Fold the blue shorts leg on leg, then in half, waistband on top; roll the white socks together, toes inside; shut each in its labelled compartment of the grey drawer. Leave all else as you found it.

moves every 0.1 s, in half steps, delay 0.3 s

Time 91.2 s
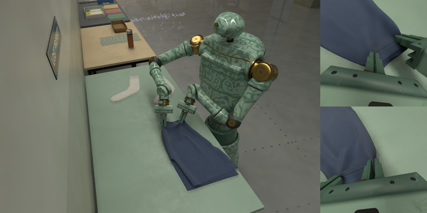C538 R496730488495580441400494501008e485675590 L522730495460579454416488553004e597714478

R494512503494500500500 L501514504493500498500
R494522505487500498500 L500526508487500498500
R494524508483500496500 L499528511486500496500
R494522505482500495500 L501524510485500495510
R494516503483500496500 L503516506486500496508
R494508500487500498500 L503506503489500497537
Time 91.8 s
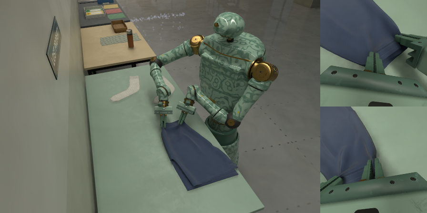C538 R495734488496577436400496501008e486677593 L522733496461577449416492554004e597713479

R496504498493500498500 L501498501493500498500e502504514
R496502498 L500492500497500500540e506504516
R496502498 L501488504501498499521e507506520
R496500498 L504486507501496499530e506506527
R496500501 L504482513501496499500e504506534
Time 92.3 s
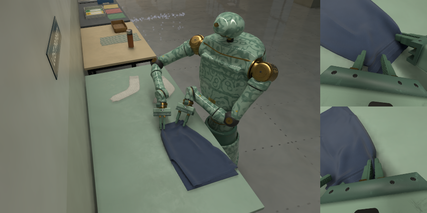C538 R494737489499570428400500501008e488681598 L522736497463572441416500554054e596714482

R497500500 L505480517503496500500e504506537
L504488513e496500514
L501494504e486492488
Le483488475
R500500500 L501496501501498499516e485492486
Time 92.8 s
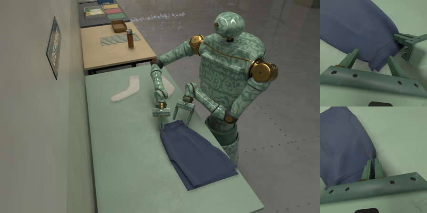C538 R493738488499570428400500501008e488681597 L523732500465574442414500551084e597715490

R499500501 L504486513e496500520
R497498500 L505480517501498499500
L504488510
R500500500
L500500500
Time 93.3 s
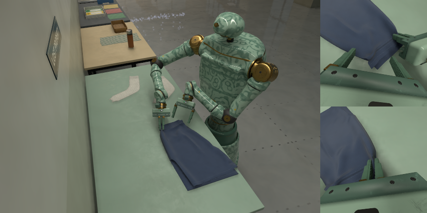C538 R493738488499570428400500501008e488681597 L523729502466574442414500550100e594714489

hold
hold
hold
L499510501
L497518503
L496522504
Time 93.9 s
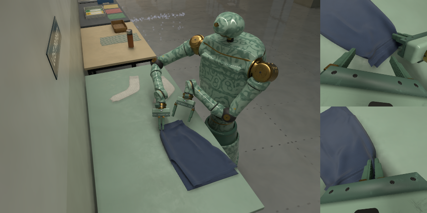C538 R492738488499570428400500501008e488680597 L523728503467574442413500550100e595714492

L494524503e499500499
L494524503500498500500
L496524504
L494522503
L496520501e501500499
